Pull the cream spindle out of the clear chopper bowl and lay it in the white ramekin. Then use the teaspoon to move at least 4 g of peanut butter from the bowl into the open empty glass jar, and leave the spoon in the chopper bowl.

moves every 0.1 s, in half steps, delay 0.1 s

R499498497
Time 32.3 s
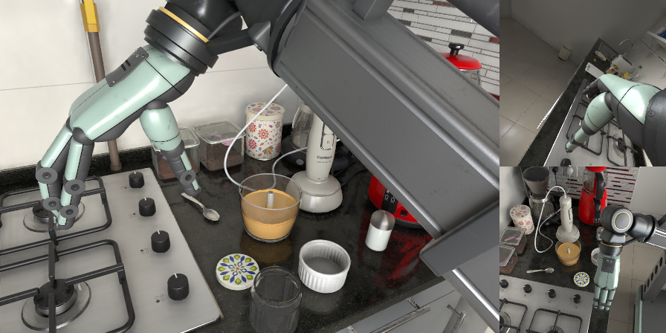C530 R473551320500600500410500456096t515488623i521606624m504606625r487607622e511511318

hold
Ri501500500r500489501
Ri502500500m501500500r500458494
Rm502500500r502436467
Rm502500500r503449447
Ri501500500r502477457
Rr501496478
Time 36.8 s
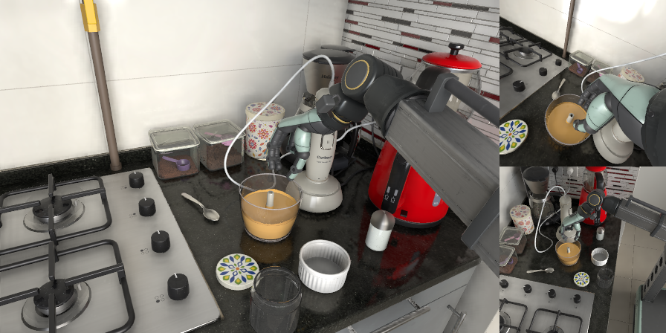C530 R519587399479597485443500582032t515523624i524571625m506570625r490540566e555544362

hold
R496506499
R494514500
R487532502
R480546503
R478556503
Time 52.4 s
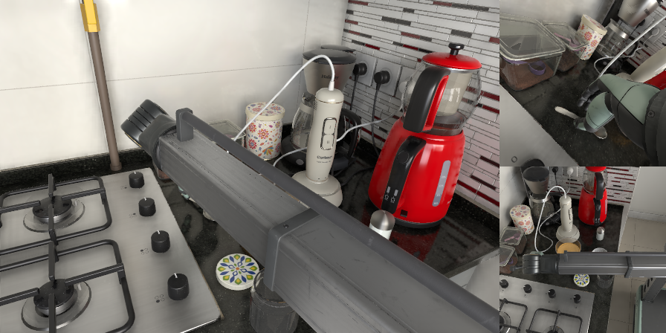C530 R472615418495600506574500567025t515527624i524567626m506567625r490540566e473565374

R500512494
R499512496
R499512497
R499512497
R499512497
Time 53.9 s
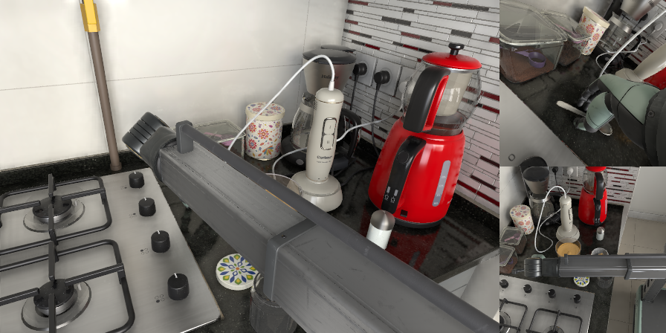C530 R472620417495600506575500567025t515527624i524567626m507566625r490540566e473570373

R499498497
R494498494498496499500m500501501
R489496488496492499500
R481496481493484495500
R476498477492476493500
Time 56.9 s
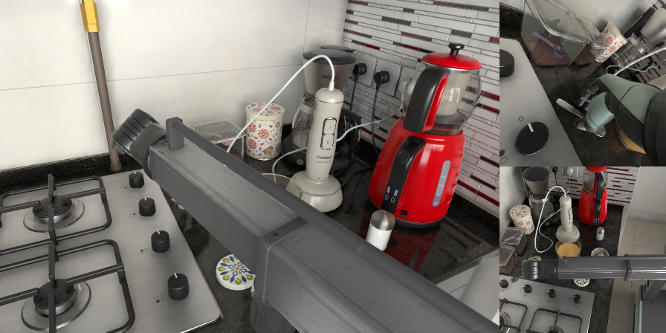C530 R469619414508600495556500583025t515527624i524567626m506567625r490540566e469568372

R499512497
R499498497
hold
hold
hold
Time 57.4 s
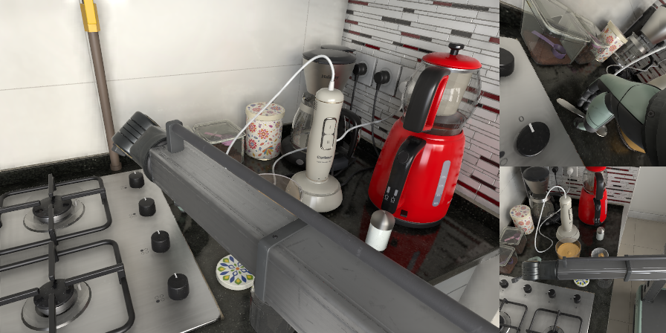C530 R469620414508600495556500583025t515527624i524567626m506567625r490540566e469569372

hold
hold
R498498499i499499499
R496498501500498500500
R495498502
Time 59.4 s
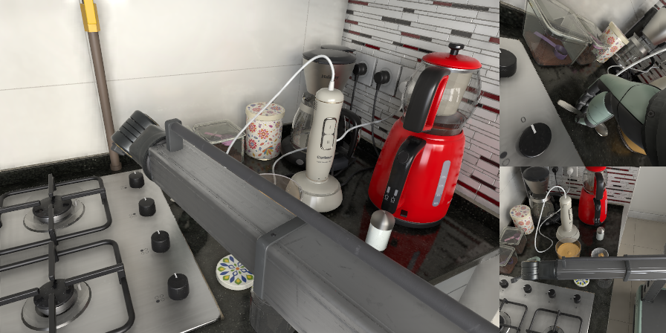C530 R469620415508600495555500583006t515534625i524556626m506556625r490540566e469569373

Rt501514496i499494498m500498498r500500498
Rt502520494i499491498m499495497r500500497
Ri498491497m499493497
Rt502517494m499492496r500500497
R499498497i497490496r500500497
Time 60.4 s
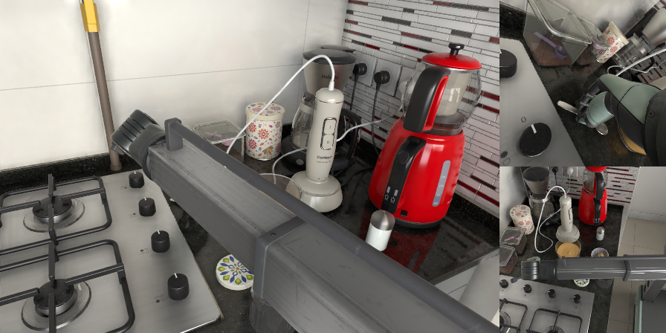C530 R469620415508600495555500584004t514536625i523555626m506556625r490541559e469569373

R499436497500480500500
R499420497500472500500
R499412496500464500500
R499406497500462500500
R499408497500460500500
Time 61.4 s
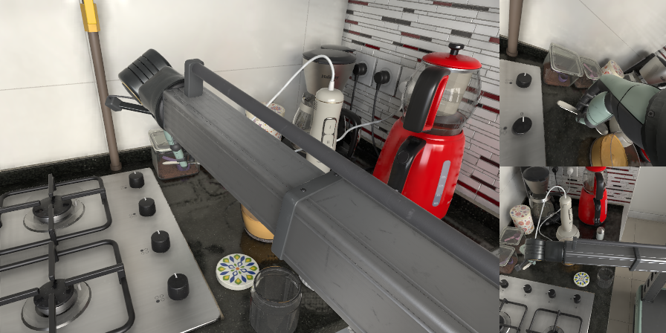C530 R469592414510599498521500598004t515536624i523555626m506555625r490542556e477545368

hold
hold
R512494491501498504500
R526490481500494511500
R552482467501488522500
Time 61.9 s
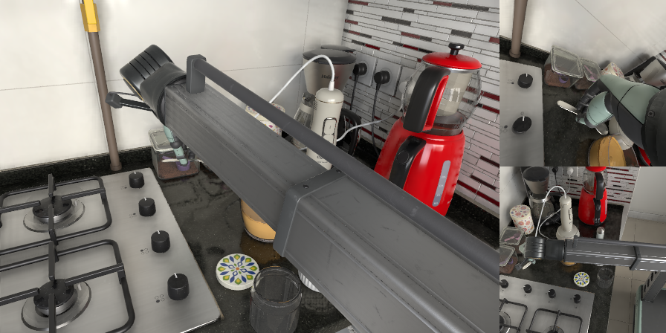C530 R469591414510600498519500598004t515536624i523555626m506555625r490542556e478544368

R573474454502482530500
R594470444502478537500
R605468437503476541500
R611468437502476543500
R610470439502476543500
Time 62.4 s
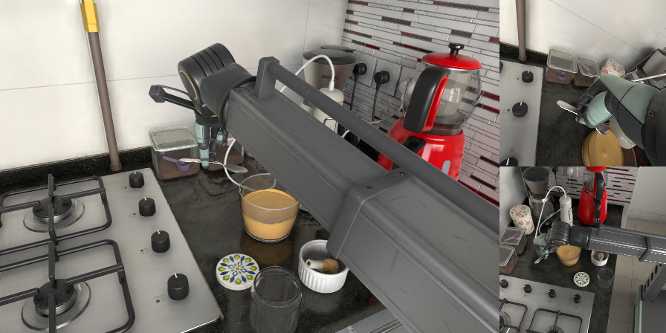C530 R483587406490599499507502600004t515536624i523555626m506555625r490542556e503541358

R601478448501478545500
R586490460501482545500
R565504478499490546500
R549518494496494547500
R537532504494498547500
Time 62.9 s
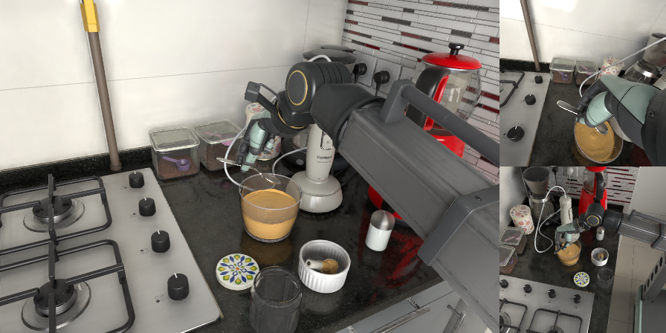C530 R501583396460591496492501600004t515536624i523555626m506555625r490542556e537543348

R531540509495500545500t504516495i498489496r500501499
R529548508496500537500
R528554505498500529500
R522556503498500516500
R518552502
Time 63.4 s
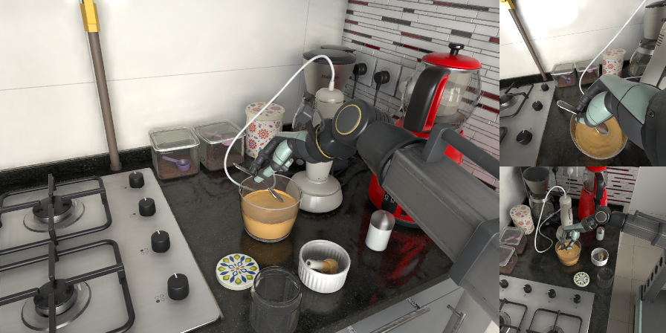C530 R507591398435576493491502600004t515536625i523555626m506555625r490543555e553557350

R513544500
R509538499501500496500
R507532498500500494500
R505528498501500490500
R503522499501500485500
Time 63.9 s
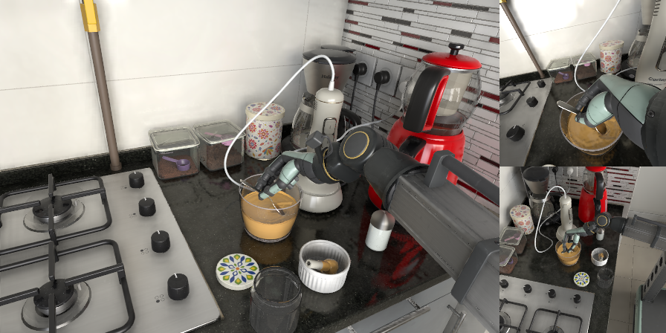C530 R510601398433574493491501600004t515536625i523555626m506555625r490543555e556566350

R501514498503500480500
R498502499503500473500t502517494m500494497
R494492498504500470500
R489484496504500465500
R484478497504500463500
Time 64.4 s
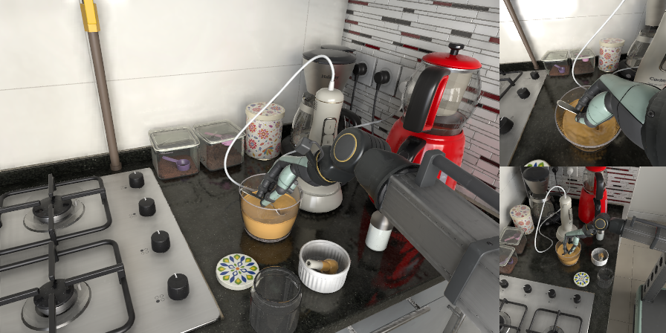C530 R511604398444583494491501600004t515536625i523555626m507555625r490543555e552564350

R480472495504500459500
R480470497504500457500
R478466497506500453500
R476468496506502451500
R474468495507500450500
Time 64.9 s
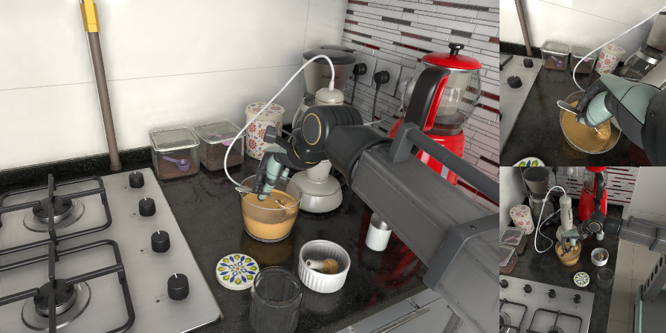C530 R509600398470595496491501600004t515536625i523555626m507555625r490543555e540555350

R474468495507500450500
R478470497506500451500
R480470495505500455500t504516495i498489495
R485476495504500463500
R489480496503500473500
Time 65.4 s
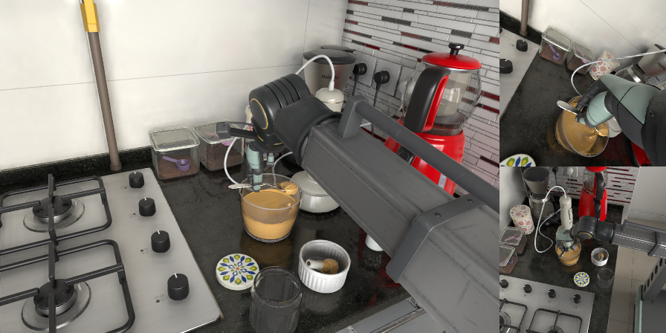C530 R506594398504600501492499600004t515536625i523554626m507555625r490543555e522547348

R494488498502500484500
R496492499
hold
hold
hold
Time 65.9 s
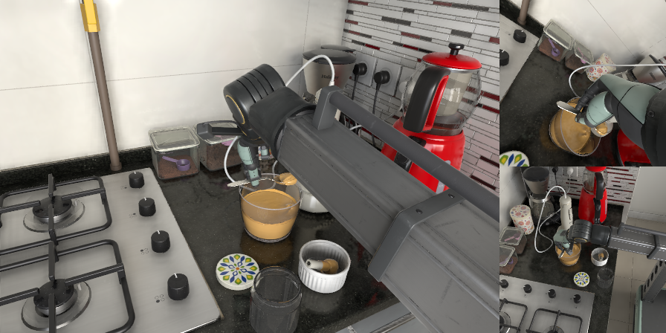C530 R505592398516599502492499600004t515535625i524554625m507555625r490543555e516545348

hold
hold
hold
hold
hold
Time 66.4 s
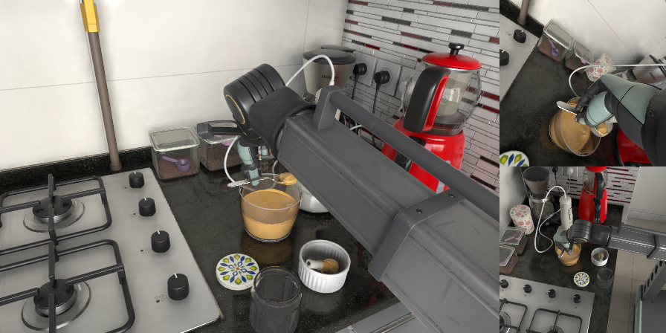C530 R505592398516599502492499600004t515535625i524554625m507555625r490543555e516545348

R496498486500498500500
R495498471500496500500
R492498444501490498500
R488498419501484498500
R484498395501478498500
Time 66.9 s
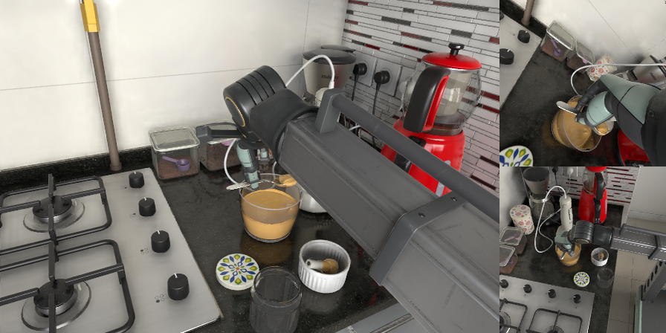C530 R504592394516599502490500599004t515535625i524554625m507555625r490543555e516545345

R482500377501474498500
R482500369501474498500
R482500364501472498500
R482500364501472498500
R482500362501472498500
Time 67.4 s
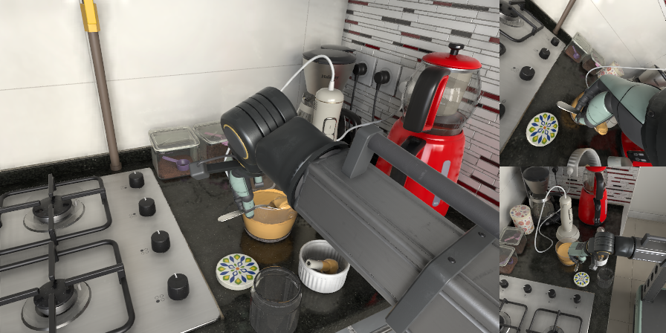C530 R501592371517598506473499596004t515535625i524554625m507555625r490543555e519546323

R484500363501472498500
R486498366499474497500
R486498376499476497500
R487500392499478497500
R491500416501482498500t505517494
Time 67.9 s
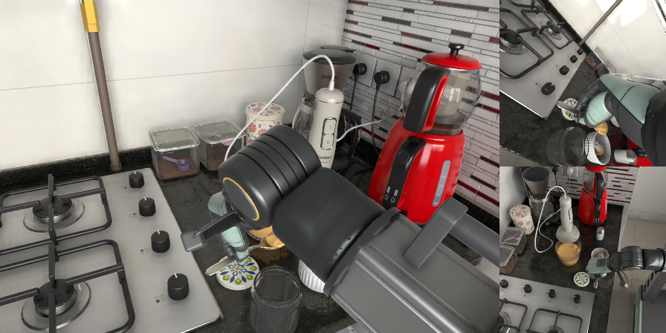C530 R498592344517598510455499589004t515535625i524554625m507555625r490543555e522547298

R495500443500488500500
R497498467
hold
R498500495498498499500
hold
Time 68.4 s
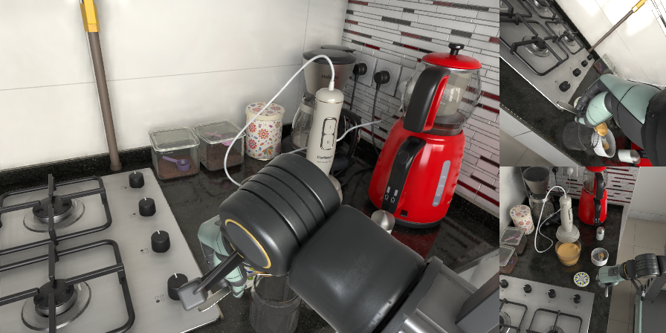C530 R497592332516598511448499585004t516535625i524554625m507555625r490543555e524548288

hold
hold
hold
hold
hold
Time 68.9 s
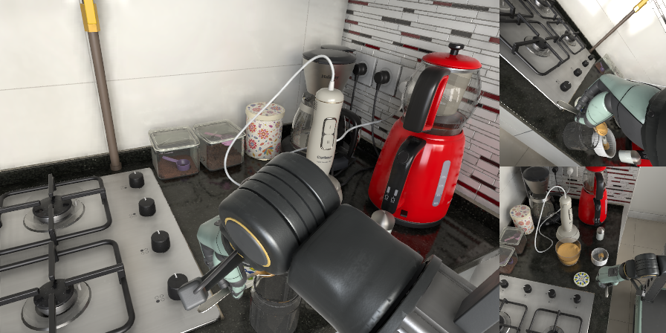C530 R497592332517598511447500585004t516535625i524554625m507555625r490543555e524548289

hold
hold
hold
R500496500498500506500t503517495
R500492500493500513500
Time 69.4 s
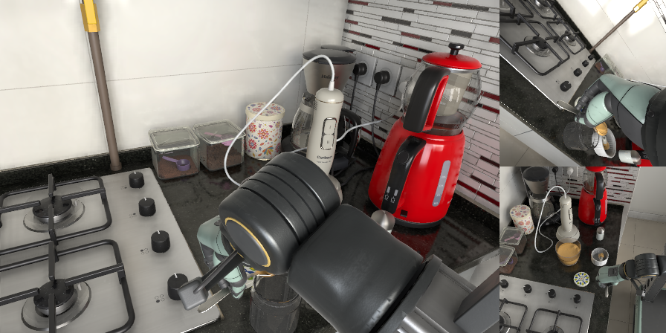C530 R497592332517598511447500585004t516535625i524554625m507555625r490543555e524548289

R504488501486500523500
R507486505479500531500
R511484506474500538500
R512484508473500541500
R514484509472500543500
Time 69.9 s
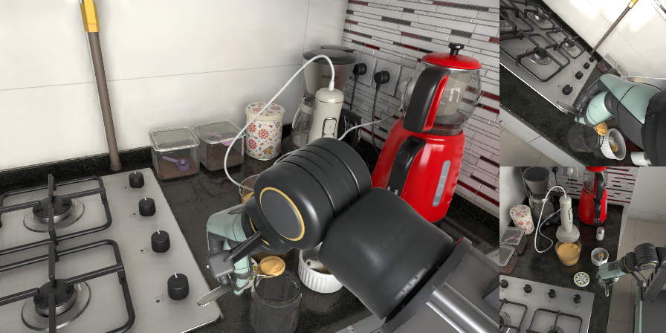C530 R497590332501600501447500585004t516535625i524554625m507555625r490543555e531546293

R516484510472502543500
R518486510472500543500
R518488510473500541500
R519492513473500541500
R521494514473500541500
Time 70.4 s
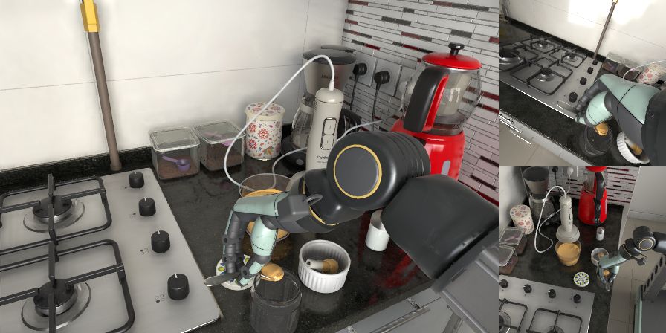C530 R500587334471594481447501585004t516535625i524554625m507555625r490543555e545547301

R523498514472500543500
R524502515472500543500t503517494m499495498
R526506516472500543500
R526508517473500541500
R526510517473500541500
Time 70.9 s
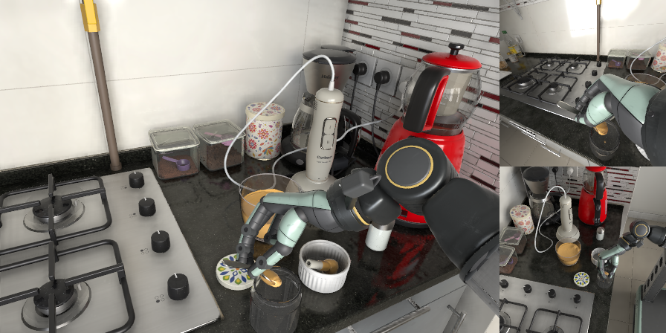C530 R504587336446576464447501584004t515535625i524554625m506555625r490543555e558554310

R526514517473500541500
R528520518471500541500
R529526519471500541500
R529532519471500541500
R529534519473500539500
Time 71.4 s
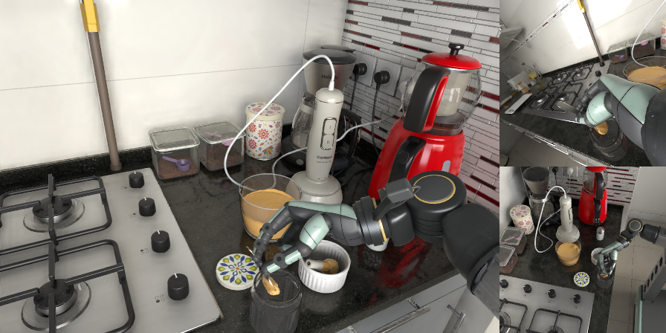C530 R509589340427548452446502584004t515536625i524554625m506556625r490543555e568568318

R529530519477502534500
R529524519482500528500
R529516519487500519500
R529510519492500512500
R528504518495500509500
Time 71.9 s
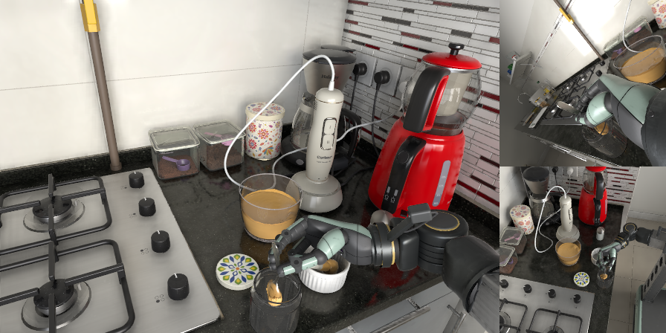C530 R515594344418522446446503584004t515536625i524554625m506556625r490543555e576582323

R524500515495500507500
R518494510
R511486506
R505478504
R502474501
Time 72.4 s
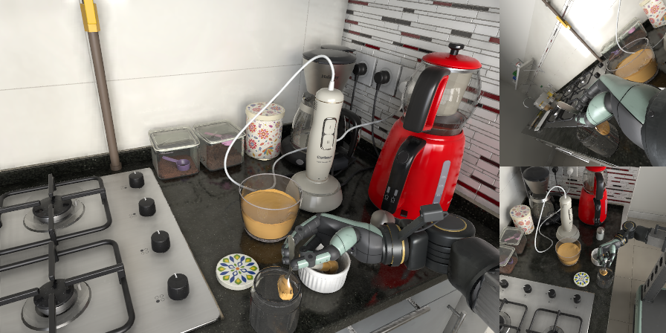C530 R519594347418516446445503584004t515536625i524554625m506556625r490543555e580585327

R500472500
R499470497499500502500
R496470499
R497470497
R493470495
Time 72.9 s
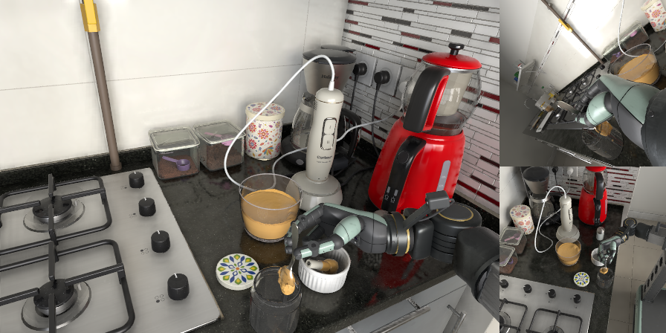C530 R520589347417516446445503584004t515535625i524554625m506555625r490543555e580581327

R490470492503500499500
R481468487507500492500
R471466481512500485500
R462466474517500474500
R457466470520500467500
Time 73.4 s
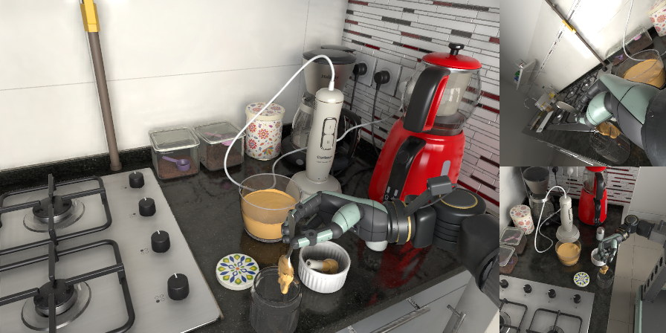C530 R518583346418520446446502584004t515536625i524554625m506555625r490543555e578574325

R459468473524500462500
R462472474527500459500
R467476478529500459500
R471480479527500461500
R476482483522500467500
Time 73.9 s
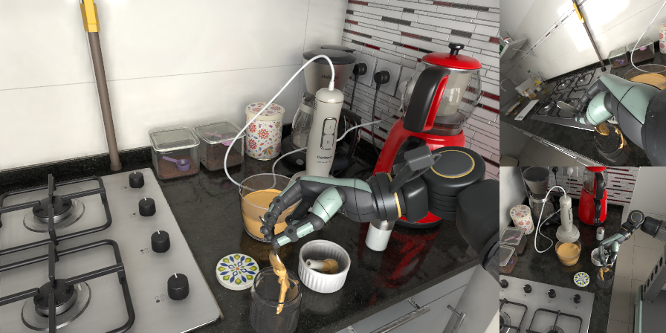C530 R510578341427549452446502584004t515536625i524554625m506555625r490543555e569559319

R483486488517502476500
R489492494512502485500
R495496496
hold
hold
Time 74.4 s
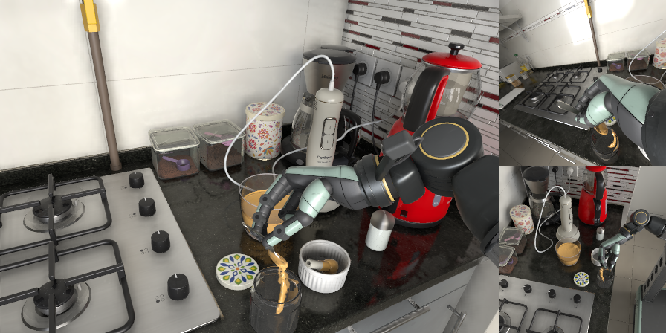C530 R507576339437566459447502585004t515536625i524554625m506556625r490543555e564550314

hold
hold
Rt504517495m499493497
R496500499
hold
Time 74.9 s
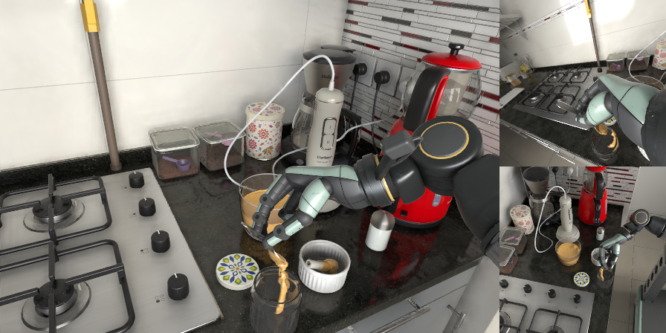C530 R507576339437566459447501585004t515535625i524554625m506555625r490543555e564550314

hold
R497500497
R496500505
R495500520501504498500
R494498547501510498500
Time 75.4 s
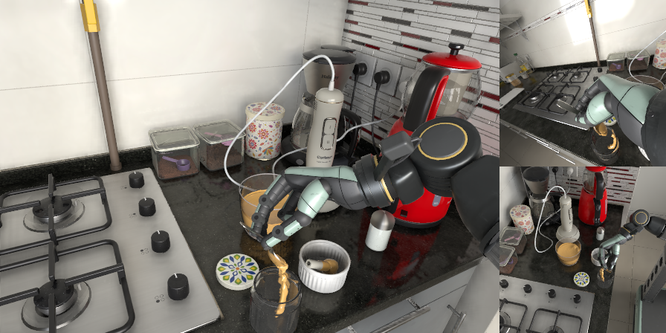C530 R507577339437566459447501585004t515535625i524554625m506555625r490543555e564551314

R494498578501518496500
R492498607502526494500
R492500624502530494500
R492500633503532492500
R491500635502532494500
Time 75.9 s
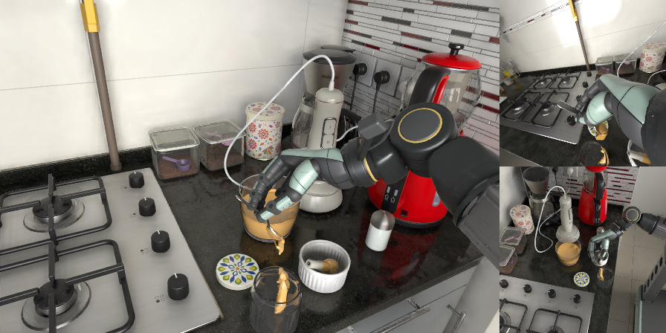C530 R506577355434568467458502591004t515535625i524554625m506555625r490543555e561549324

R491498635503532492500
R491498635505532493500
R491504628505532493500
R494516619505528493500
R499538595503524492500
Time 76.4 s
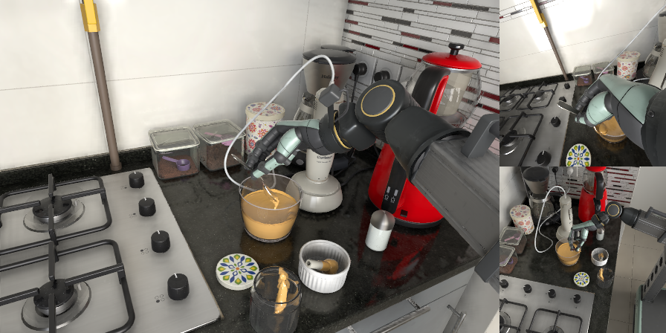C530 R505577384432571483478502598004t515535625i524554625m506555625r490543555e555547342

R505564563503516491500
R512582534
R518586515501504498500
R520576505
R519562500
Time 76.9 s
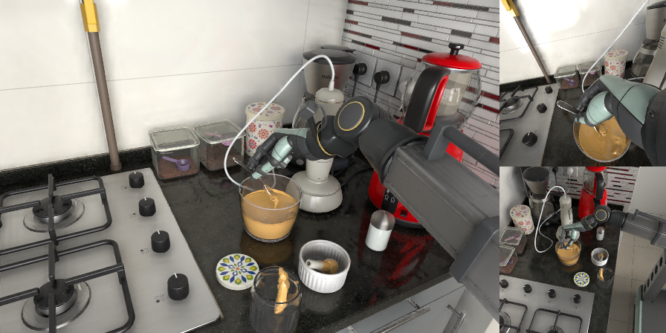C530 R506590398433574492489502599004t515535625i524554625m506555625r490543555e553556351

R513548498
R510540497501500496500
R507532498502500494500t503517494i497489495m500495497
R504528499501500490500
R503524499503500486500
